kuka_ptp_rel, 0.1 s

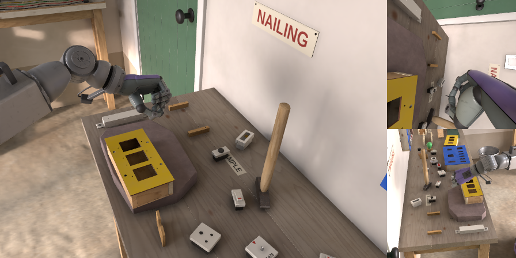R joints -25 100 163 -41 -55 -14, 796 203 151, 40 -65 -64, 85 52 0, 0, tips 18 42 103, 21 51 102, 5 29 87, -9 30 73, -18 31 65. Torso joints 504. Base. Camera 569 -379 601, 37 70 -62, 90 -44 3

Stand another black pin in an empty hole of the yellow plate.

PTP_REL {A1 0.00, A2 0.54, A3 1.2, A4 0.24, A5 -0.41, A6 -0.42}
SET_torso({t1 -6.2})
